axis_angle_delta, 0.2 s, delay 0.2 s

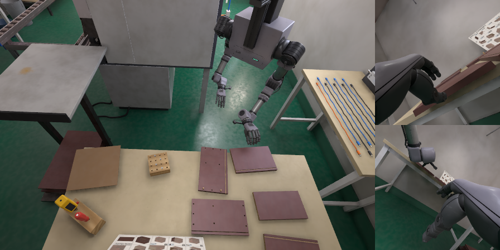R 60 -95 684, 51 34 -79, 66 44 61, 96, tips 15 -12 123, 26 105 124, 5 106 125, -16 106 122, -40 102 103. L 328 288 803, 58 59 -56, -40 -39 -83, 42, tips 15 -18 125, 23 -75 125, 5 -76 125, -13 -76 121, -34 -76 110. Base. Camera 1132 379 1855, -48 -37 -79, -65 76 3

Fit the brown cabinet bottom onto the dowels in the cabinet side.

right position: 0.0 0.0 0.0; rotation: 0.87 -0.22 0.43 0.1; thumb: 0.0 0.1 0.0; index: 0.0 0.0 0.0; ring: 0.0 0.0 0.0
left position: -0.5 -1.5 -2.2; rotation: 0.64 -0.77 0.01 7.2; gripper: 4.2; thumb: 0.0 0.0 0.0; index: 0.0 0.0 0.0; middle: 0.0 0.0 0.0; ring: 0.0 0.0 0.0; little: 0.0 -0.1 0.0
base: 0.0 0.0 0.0
